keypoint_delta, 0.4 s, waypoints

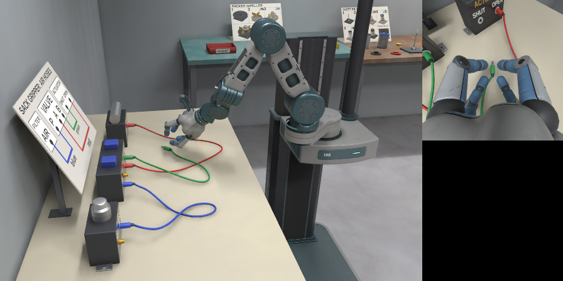R -144 672 1382, -65 63 42, 76 56 34, 34, tips 0 -27 158, 27 0 157, 0 27 158, -27 0 158. Base. Camera 747, 0 45 89, 100 0 0

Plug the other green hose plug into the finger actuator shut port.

R470541519502502501503501501t500501500i500500500m500500500r500500500 B500500500
